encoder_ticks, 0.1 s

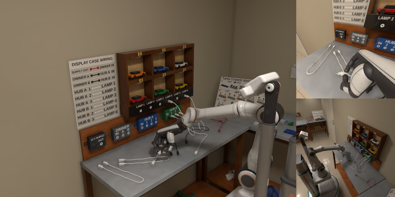R joints -10 -15 124 29 45 -28, 501 227 65, -11 49 -87, 98 19 -2, 0, tips 24 52 154, 26 81 156, 9 64 89, -14 61 80, -31 59 72. Torso joints 290. Base. Camera -475 1135 835, 72 -62 -31, -66 -75 -4
1939,1879,3459,2382,2565,1728,0,24,52,154,26,81,156,9,64,89,-14,61,80,-31,59,72,290,0,0,2048

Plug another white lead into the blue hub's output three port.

1905,1834,3480,2306,2495,1919,0,26,68,146,29,65,147,9,64,89,-15,61,79,-31,59,72,290,0,0,2048
